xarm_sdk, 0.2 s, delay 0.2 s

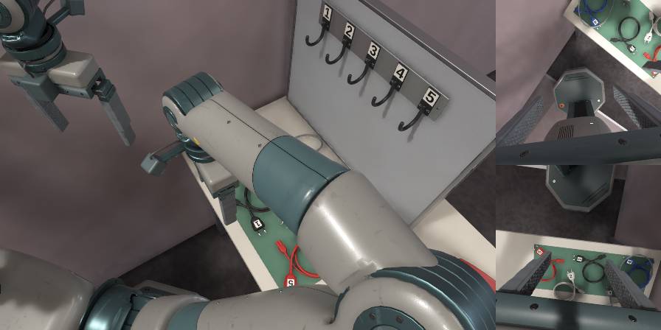R 337 -275 1078, -1 0 -100, 72 69 -1, 99. L 359 -46 1196, 0 0 -100, 0 -100 0, 128. Camera 69 -428 1667, 51 16 -85, 25 -97 -3
right.set_servo_cartesian([336.9, -274.7, 1078.4, -179.4, -0.6, 133.6])
right.set_gripper_position(657)
left.set_servo_cartesian([359.3, -46.2, 1195.6, -179.9, 0.0, 0.1])
left.set_gripper_position(850)

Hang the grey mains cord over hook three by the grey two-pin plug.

right.set_servo_cartesian([425.2, -289.2, 1022.5, -179.9, -0.1, 86.3])
right.set_gripper_position(565)
left.set_servo_cartesian([359.4, -46.7, 1195.3, -180.0, 0.0, 0.0])
